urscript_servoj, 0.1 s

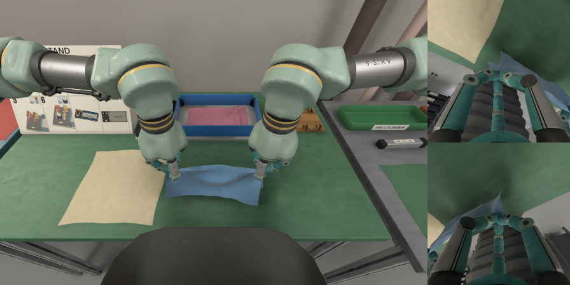R joints 104 34 -94 130 -112 104 33, 363 -118 145, 0 -1 -100, -87 -49 0, 0, tips 0 -9 145, 3 2 142, -9 5 145. L joints 101 31 -90 128 -114 108 32, 364 100 145, 0 1 -100, 86 -51 0, 0, tips 0 7 145, 6 -1 144, -9 -7 146. Torso joints 350. Base. Head 0 48. Camera 105 0 532, 67 0 -75, 0 -100 0
servoj([1.8088, 0.5899, -1.6341, 2.2609, -1.9510, 1.8227, 0.5677]) # right
rq_move(255) # right
set_thumb([0.000, -0.009, 0.145]) # right
set_index([0.003, 0.002, 0.142]) # right
set_middle([-0.009, 0.005, 0.145]) # right
servoj([1.7626, 0.5362, -1.5776, 2.2378, -1.9930, 1.8814, 0.5623]) # left
rq_move(254) # left
set_thumb([0.000, 0.007, 0.145]) # left
set_index([0.006, -0.001, 0.144]) # left
set_middle([-0.009, -0.007, 0.146]) # left
set_torso([0.350])
set_base([0.000, 0.000, 0.0000])
set_head([-0.0014, 0.8380])

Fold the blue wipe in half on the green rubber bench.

servoj([1.8412, 0.6085, -1.6053, 2.2800, -1.9106, 1.8447, 0.5602]) # right
set_thumb([0.000, 0.003, 0.138]) # right
set_index([-0.007, -0.004, 0.136]) # right
set_middle([0.007, -0.004, 0.135]) # right
servoj([1.7881, 0.5295, -1.5419, 2.2446, -1.9549, 1.8996, 0.5749]) # left
rq_move(255) # left
set_thumb([0.000, -0.005, 0.139]) # left
set_index([-0.009, 0.005, 0.135]) # left
set_middle([0.009, 0.005, 0.134]) # left
set_base([0.000, 0.000, -0.0002])
set_head([0.0002, 0.8380])
